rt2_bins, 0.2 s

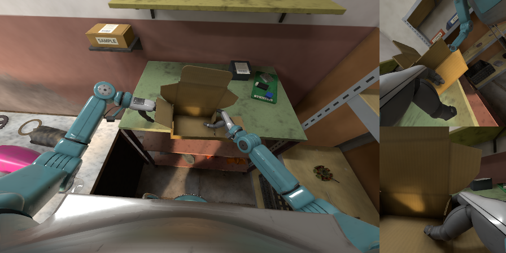R 525 -64 820, 27 81 -52, 95 -15 26, 55, tips 32 16 124, 20 88 124, 4 84 125. L 477 170 869, 3 -37 -93, -9 92 -37, 69, tips 15 -10 124, 21 -89 125, 3 -99 125. Base. Head 4 57. Camera 141 5 1339, 54 4 -84, 7 -100 0

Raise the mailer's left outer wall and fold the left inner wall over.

0 128 128 128 128 128 128 93 128 128 128 128 128 128 128 128 128 127 137 127 124 128 127 70 128 128 128 128 129 128 128 132 129 128 128 128 128 128
